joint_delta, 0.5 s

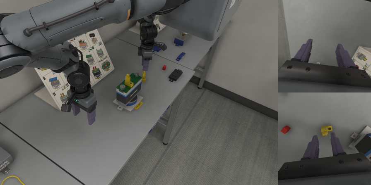R joints 64 38 -122 107 -47 -33 114, 272 -196 95, -1 0 -100, -62 78 0, 34. L joints 71 67 -123 124 -49 -32 48, 243 311 173, 0 0 -100, 100 0 0, 65. Torso joints 647. Base. Camera -190 706 858, 34 -64 -69, -84 -54 8

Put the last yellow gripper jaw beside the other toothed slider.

R493497495487515501488500 L501500500501499500501500 T499 B500500500
